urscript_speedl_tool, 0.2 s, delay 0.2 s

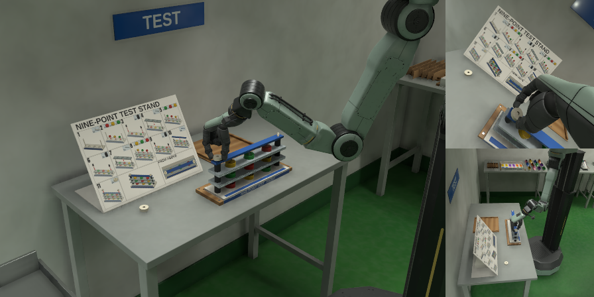R -15 704 1441, 0 100 0, -71 0 70, 6, tips 7 39 149, 31 74 150, 8 53 84, -14 50 75. Base. Camera 863, 0 43 90, 100 0 0

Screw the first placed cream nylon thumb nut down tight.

speedl(in_tool([0.000, 0.000, 0.000, 0.00, 0.00, 0.00]), a=5)
rq_move(255)
set_thumb([0.014, 0.001, 0.002])
set_index([-0.006, -0.003, 0.001])
set_middle([0.000, 0.000, 0.000])
set_ring([0.000, 0.000, 0.000])
set_base([0.000, 0.000, 0.00])
